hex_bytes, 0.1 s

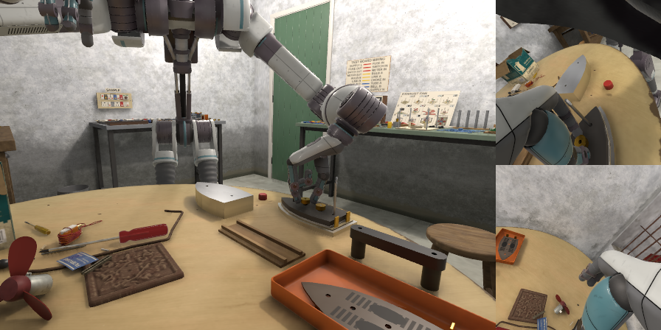R -310 -131 562, 0 100 0, 25 0 -97, 119, tips 21 -14 152, 30 130 154, 6 130 155. L 151 236 717, 0 100 0, 99 0 -16, 8, tips 24 -38 153, 24 -78 156, 9 -56 79. Base. Camera 291, 0 21 98, 100 0 0

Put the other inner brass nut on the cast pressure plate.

8008008008008008000008008008008008008008008008008077FF80B7FF7FC824ED280480F801800800800800800800800800800
